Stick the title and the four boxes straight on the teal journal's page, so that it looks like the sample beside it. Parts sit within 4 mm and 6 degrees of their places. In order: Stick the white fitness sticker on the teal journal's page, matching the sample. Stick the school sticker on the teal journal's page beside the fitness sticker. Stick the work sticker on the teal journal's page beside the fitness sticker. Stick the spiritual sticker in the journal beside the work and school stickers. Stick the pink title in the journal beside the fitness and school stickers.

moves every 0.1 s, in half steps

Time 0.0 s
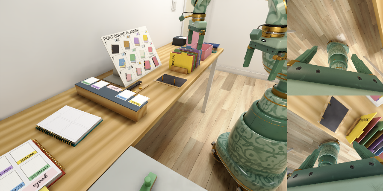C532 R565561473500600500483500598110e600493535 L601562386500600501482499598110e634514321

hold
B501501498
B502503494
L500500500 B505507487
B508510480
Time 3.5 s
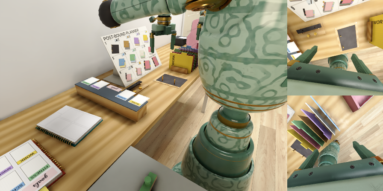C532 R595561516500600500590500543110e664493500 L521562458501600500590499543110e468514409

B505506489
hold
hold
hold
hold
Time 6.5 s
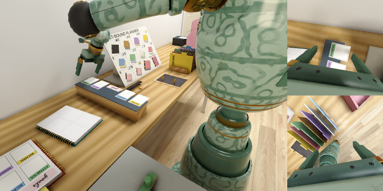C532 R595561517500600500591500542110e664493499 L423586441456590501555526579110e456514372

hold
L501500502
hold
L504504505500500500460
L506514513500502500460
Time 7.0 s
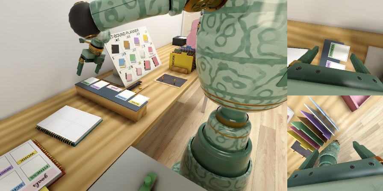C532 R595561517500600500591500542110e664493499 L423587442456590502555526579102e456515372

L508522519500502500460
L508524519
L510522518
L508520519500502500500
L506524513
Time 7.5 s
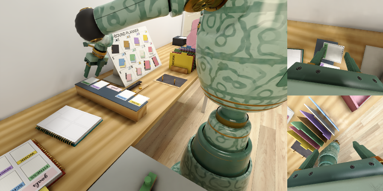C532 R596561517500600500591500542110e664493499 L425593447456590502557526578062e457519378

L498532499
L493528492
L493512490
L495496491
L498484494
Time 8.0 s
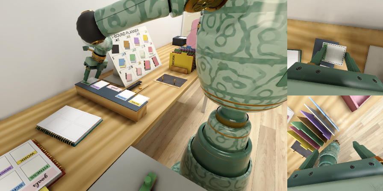C532 R596561517500600500591500542110e664493499 L424597446456590502557526578062e458520378

L498478494
L496478493
L495484491
L496490495
hold
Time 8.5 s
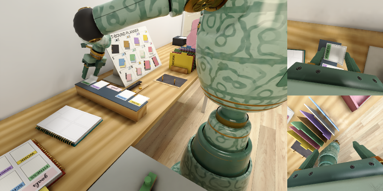C532 R596561517500600500591500542110e664493499 L423593444456590502557526578062e457518376

hold
hold
L500500500500500500466
hold
hold
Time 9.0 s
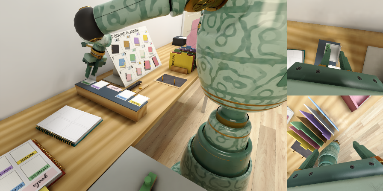C532 R596561517500600500591500542110e664493499 L423593445456590502557526578028e457518376

hold
L504502505
L516504518
L519504521
L510502514
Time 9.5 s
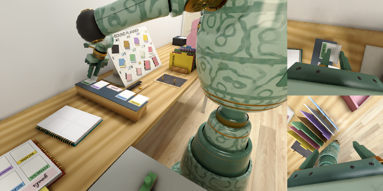C532 R596561517500600500591500542110e664493499 L425594447456590502557526578028e458520378

L501500504
hold
hold
hold
L499500498500500500472
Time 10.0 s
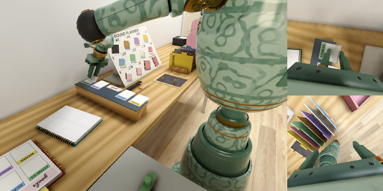C532 R596561517500600500591500542110e664493499 L425594448456590502557526578026e458520379

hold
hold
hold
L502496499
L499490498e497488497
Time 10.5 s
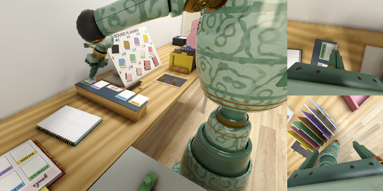C532 R595561517500600500591500542110e664493499 L425594448456590502557526578000e458520379

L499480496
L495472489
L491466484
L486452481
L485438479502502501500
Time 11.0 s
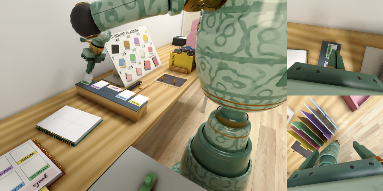C532 R595561517500600500591500542110e664493499 L423585444456590503557526578002e456515375

L484430474507510508500
L480430466511518517500
L472442448516526526500
L466456429519532530500
L464470413519538530500
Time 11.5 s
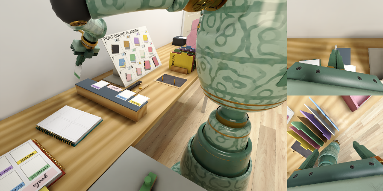C532 R595561517500600500591500542110e664492499 L417571434443580521565528570000e456503354

L464480408514542525500
L467496403501550516500
L470508400488556510500
L474516399483558505500
L477518401483556505500
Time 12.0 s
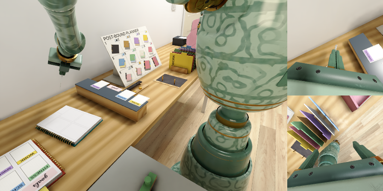C532 R596561517500600500591500542110e664492499 L408571406451573547587539530000e465485334

L480516418486548502500
L485512436487540500500
L490514447486538496500
L494520443484538488500
L496526439480540481500
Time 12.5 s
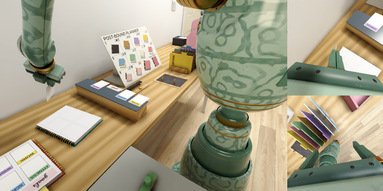C532 R596561517500600500591500542110e664492499 L404575388473581551592537491000e463474342

L501532433479542477500
L503532434479542479500
L505532438480538481500
L505524453483528484500
L503512474
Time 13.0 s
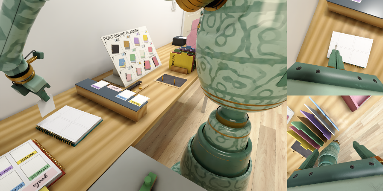C532 R595561516500600500591500542110e664492499 L405583374502591541589517457000e458483350

hold
hold
hold
hold
L501516498
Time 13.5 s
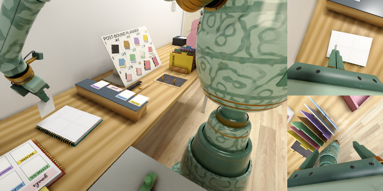C532 R595561517500600500591500542110e664492499 L405583374502591541589517457000e458483350

L501534498499502498500
L503546497501502498500
L503544495501502498500
L514536490
L523526485
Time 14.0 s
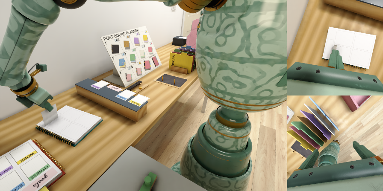C532 R595561516500600500591500542110e664492499 L407593372504591541588516456000e458494346

L529520485
L529518485
L526520488
L520522490
L511514495
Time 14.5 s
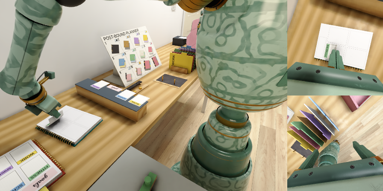C532 R596561517500600500591500542110e664492499 L413599369504591541588516456000e458493346

hold
hold
hold
hold
L506508498
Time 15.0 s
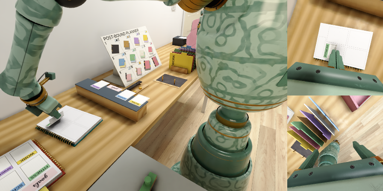C532 R596561517500600500591500542110e664492499 L413599369504591541588516456000e458494346

L509516495498500501500
L509522495
L507522496
L505522496
L503518497
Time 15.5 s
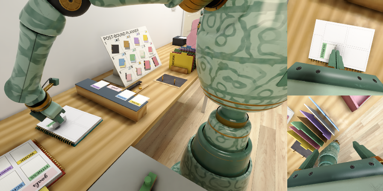C532 R595561517500600500591500542110e664492499 L415605368504591540588516456000e459498344

L502512499
hold
hold
hold
L501502502499500498524
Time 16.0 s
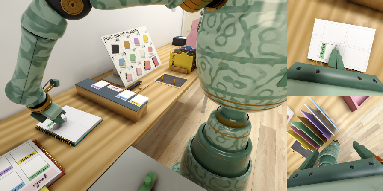C532 R596561517500600500591500542110e664492499 L415605368504591540588516456000e459499343

L499504502499500496500
hold
L500500500
hold
hold
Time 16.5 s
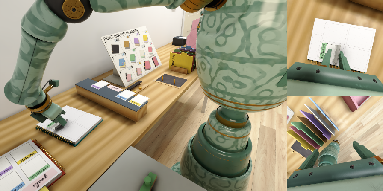C532 R596561517500600500591500542110e664492499 L415606368505592540589514456024e460501342

hold
hold
L506504498493500483500
L511508495485500469500
L512514490483498470500e510568505
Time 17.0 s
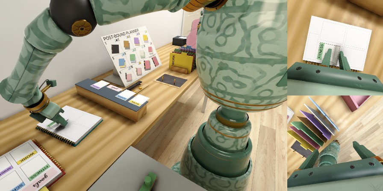C532 R596561516500600500591500542110e664492499 L416607368518592534590499456024e461507341

L508514493488500481500
L506510498
hold
hold
L504506499499500498500
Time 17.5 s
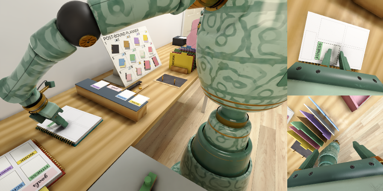C532 R596561517500600500591500542110e664492499 L417608367523592531589493456024e462513343

hold
hold
L511508495500502500514
L515510494
L515510494
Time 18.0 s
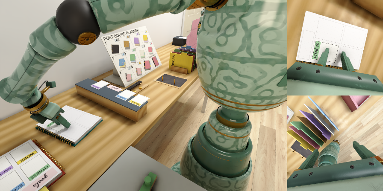C532 R596561516500600500591500542110e664492499 L418608367523592531589493456039e462512343

L508510498499500498500
hold
hold
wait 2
L506500498
L501490502
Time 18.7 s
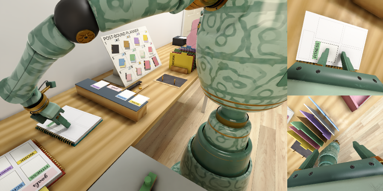C532 R596561517500600500591500542110e664493499 L418607367523592531590493456039e461511342

L477490515501502502500
L457496530504500505500
L466512525504500505500
L486520510
L498514501499500504500
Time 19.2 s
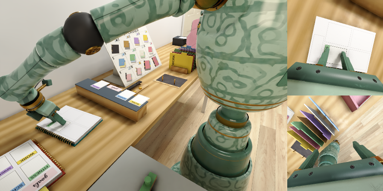C532 R596561517500600500591500542110e664492499 L412608371520592533590496456038e462519347

L501512498499500504500
L499512498502500506500
L501510498504500507500
hold
L502510499
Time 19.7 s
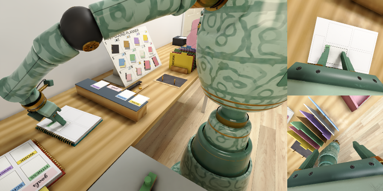C532 R596561517500600500591500542110e664492499 L412608371516592535590501456038e462516344

hold
hold
L501490498
L504470499500504500500
L514446506502514493500
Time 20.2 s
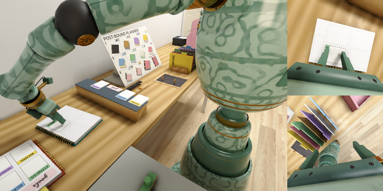C532 R595561516500600500591500542110e664493499 L412604371518592534589500454038e461512343

L533438513501526483500
L560446528501536475500
L585458539500542471500
L601466545501546468500
L605470546500548471500
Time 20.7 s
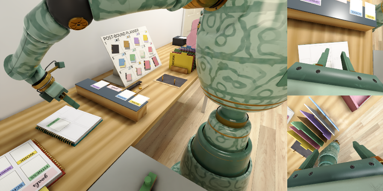C532 R595561517500600500591500542110e664492499 L431592380548585523566483427038e459504344

L603474544497556482500
L597476540496564495500
L597478538496568501500
L597480538496566501500
L593486539496566501500
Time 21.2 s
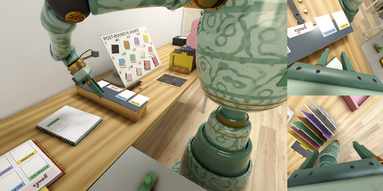C532 R596561517500600500591500542110e664492499 L456587390555583490516477404038e459500345

L587490541496566501500
L582498542498566507500
L572502545502564512500
L566506545502562514500
L557510546504558513500
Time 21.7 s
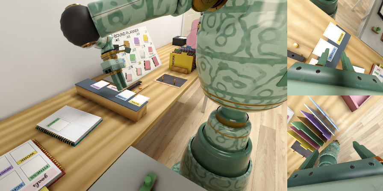C532 R596561517500600500591500542110e664492499 L474587400536586465468476409038e459515351

L549512544504552513500
L540512536503544512500
L523506522502526508500
L509502508
hold
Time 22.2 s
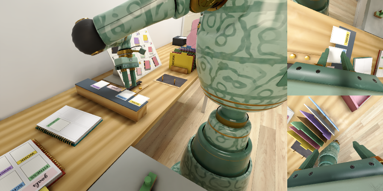C532 R596561517500600500591500542110e664492499 L482589408516590459443474422038e460524361

hold
hold
L496508499500500500524
L489518499
L485522498500498500500
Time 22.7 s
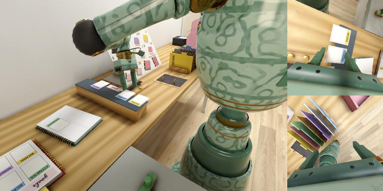C532 R596561517500600500591500542110e664492499 L481591408516590458443474422062e460524361

L485522500
L488528495
L491532492
L493520490
L495504491
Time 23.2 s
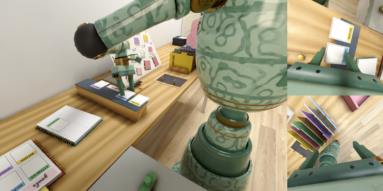C532 R595561517500600500591500542110e664492499 L478597407517590459444474421062e461526361

L496490493
L498480494
L496478493
L495480489
L496488493
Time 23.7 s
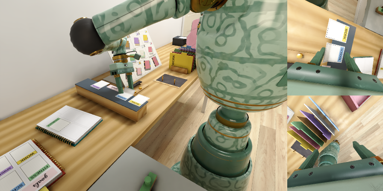C532 R595561517500600500591500542110e664492499 L476593405516590459444474421062e460523359

hold
L500498500
hold
L499498498500500500466
hold
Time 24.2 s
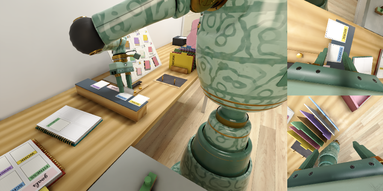C532 R596561517500600500591500542110e664492499 L476593405517590459444474421048e460522358

L502500499
hold
L502500501
L510504512
L515506523
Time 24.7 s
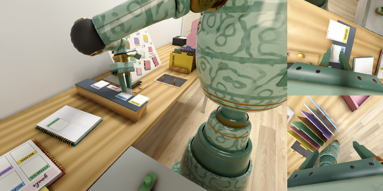C532 R596561516500600500591500542110e664492499 L478593406517590459444474421028e460523359

L512504519
hold
L502500499
hold
L502500499500500500472
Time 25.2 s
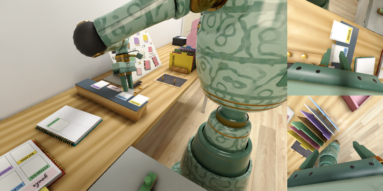C532 R596561516500600500591500542110e664492499 L479594408517590459444474421028e461525361

hold
hold
hold
L499498498
L497490497
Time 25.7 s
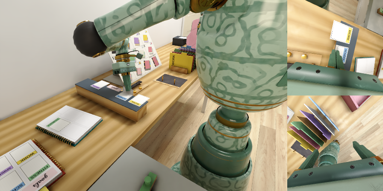C532 R596561517500600500591500542110e664492499 L479594408517590459444474421000e461525361

L496482495
L493472490
L489464484
L486450481
L484438480500502500500
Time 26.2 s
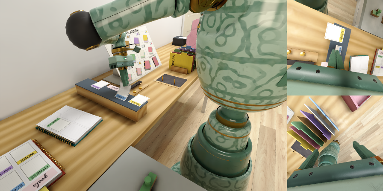C532 R595561517500600500591500542110e664492499 L476584405516590459444474421000e459519358

L472434475498514501500
L455440474499528502500
L426458470497540505500
L404476466497550503500
L396494466499556498500
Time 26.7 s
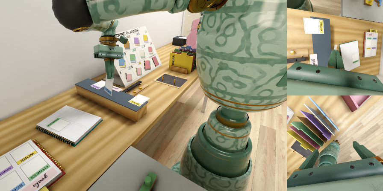C532 R596561517500600500591500542110e664492499 L459573397501589455422472443000e457506352

L393504471500562494500
L392514474502564493500
L393518476502566493500
L397522476502566493500
L400526480502566493500
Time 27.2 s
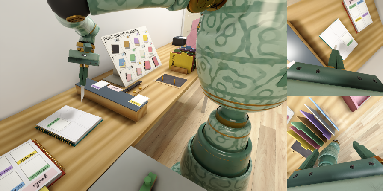C532 R596561517500600500591500542110e664492499 L431577391483591461402480495000e458500347

L400532480503564495500
L407538482501560498500
L425546485499556498500
L449552490500550500500
L481552493500532500500
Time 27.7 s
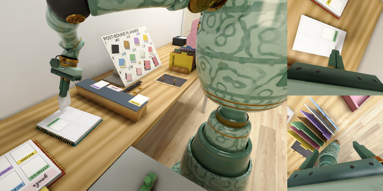C532 R595561517500600500591500542110e664492499 L413587387471591472409483539000e458501346

L508548493
L526536488
L533526486
L531524485
L524524489
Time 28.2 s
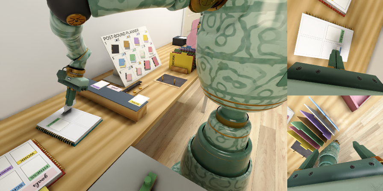C532 R596561517500600500591500542110e664492499 L419597383469591473412483543000e458502346

L513516494
L504506499
L500500500
hold
L501500498
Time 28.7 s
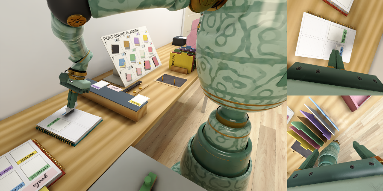C532 R596561517500600500591500542110e664492499 L420599383469591473412483543000e458502346

L500504492
L500508485
L501510489
L504512493
L507518496
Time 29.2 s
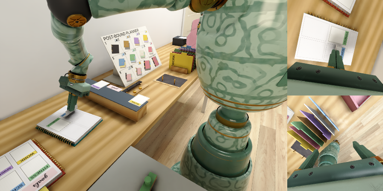C532 R596561517500600500591500542110e664492499 L420601381469591473412483543000e459503346

L507522496
L506522498
L504518499
L502510499
hold
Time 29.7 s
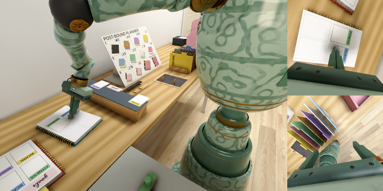C532 R596561517500600500591500542110e664492499 L421605381469591473412483543000e459505346

hold
L498504501499500496524
L498504501498500494500
L498502501498500494500
hold
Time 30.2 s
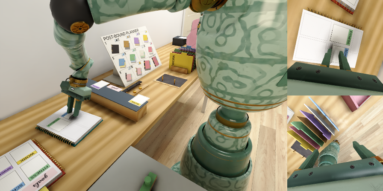C532 R596561517500600500591500542110e664492499 L421606381472592472411486543024e459506347

hold
hold
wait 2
L505504494491500484500
L510510493482502468500
L511512495485502469500
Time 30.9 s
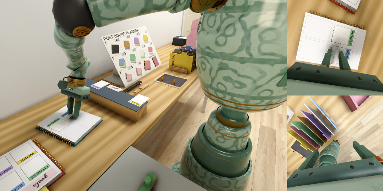C532 R596561516500600500591500542110e664492499 L422607380482593467410499544024e458510349

L508512498493500483500
L505508496
L505508496499500498500
hold
hold
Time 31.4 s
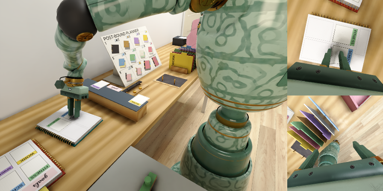C532 R596561517500600500591500542110e664492499 L422608380489593464411506545025e458512351

L511508495499500498513
L516508491
hold
hold
hold
